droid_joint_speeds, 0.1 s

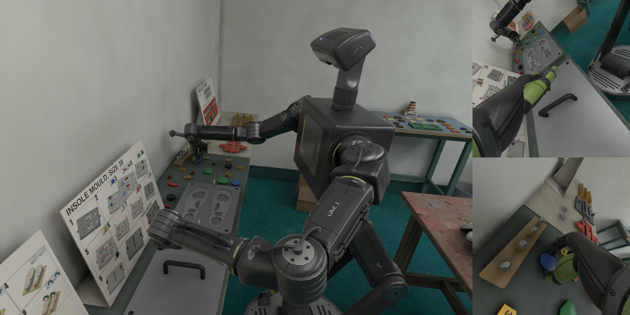R joints 36 46 -25 66 14 -101 100, 464 -570 16, -2 0 -100, -28 -96 1, 36, tips 15 21 125, 23 72 126, 7 72 126, -10 40 66, -21 39 60. L joints 69 48 -80 85 112 -71 -74, 463 184 83, 0 0 -100, 21 98 0, 0, tips 65 -95 79, 23 -80 105, 5 -84 111, -13 -78 106, -31 -68 91. Torso joints 433. Base. Camera 417 799 699, -10 -89 -44, -99 9 5

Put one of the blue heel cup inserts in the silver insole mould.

[0.01, -0.02, -0.01, -0.03, -0.01, 0.02, 0.00, 0.81, 0.000, -0.012, -0.005, 0.000, -0.020, 0.000, 0.000, 0.000, 0.000, 0.000, 0.000, 0.000, 0.000, 0.000, 0.000, 0.00, 0.00, 0.00, 0.00, 0.00, 0.00, 0.00, 1.00, 0.000, 0.000, 0.000, 0.000, 0.000, 0.000, 0.000, 0.000, 0.000, 0.000, 0.000, 0.000, 0.000, 0.000, 0.000, 0.000, 0.000, 0.000, 0.00]
